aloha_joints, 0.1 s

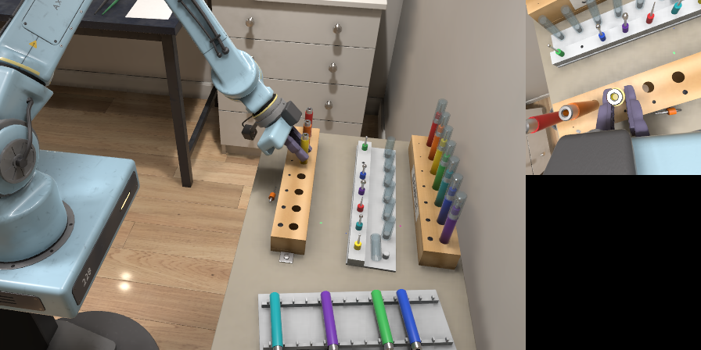R joints -77 52 -46 121 31 -9 35, 514 268 67, 70 -12 -71, -17 -99 1, 15. Torso joints 507. Camera 546 -500 684, -11 74 -67, 99 15 1
[-1.338, 0.910, -0.810, 2.108, 0.538, -0.161, 0.605, 0.20, 0.507]

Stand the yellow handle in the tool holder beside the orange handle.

[-1.341, 0.911, -0.813, 2.106, 0.539, -0.158, 0.605, 0.34, 0.507]
